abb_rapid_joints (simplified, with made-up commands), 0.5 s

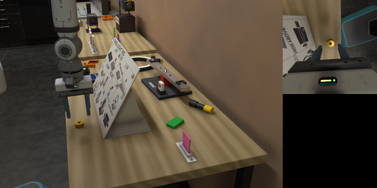R joints 30 46 136 2 -3 -105, 355 -171 768, 1 -1 -100, -96 28 -1, 53. Torso joints 543. Base. Camera 150 -961 1220, 44 78 -44, 87 -50 -2
MoveAbsJ [30.0,46.1,135.9,2.0,-2.5,-105.4], v10, fine, tool0;
g_MoveTo 53.2;
Set_torso [542.7];
Set_base [0.0,0.0,0.0];

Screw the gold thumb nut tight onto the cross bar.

MoveAbsJ [30.2,51.1,134.6,0.3,-6.2,-103.8], v60, fine, tool0;
Set_base [0.1,0.0,0.0];
